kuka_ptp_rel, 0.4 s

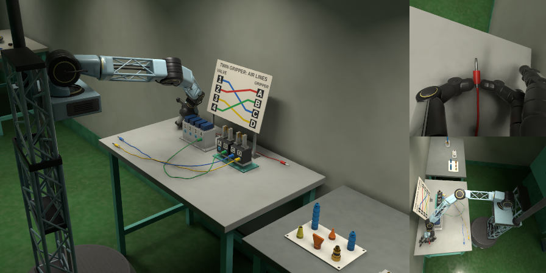R joints 9 97 55 59 -39 37 2, 849 372 12, 1 55 -84, 94 28 19, 10, tips 0 -19 158, 30 97 175, 0 14 160, -30 99 174. Torso joints 751. Base. Camera -448 -1943 1116, 48 77 -41, 85 -53 0

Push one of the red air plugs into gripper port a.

GRIP(23.8)
SET_thumb({thumb_x 0.0, thumb_y -5.2, thumb_z 0.0})
SET_index({index_x 0.0, index_y 17.3, index_z -10.7})
SET_middle({middle_x 0.0, middle_y 6.7, middle_z 0.0})
SET_ring({ring_x 0.0, ring_y 15.5, ring_z -9.9})
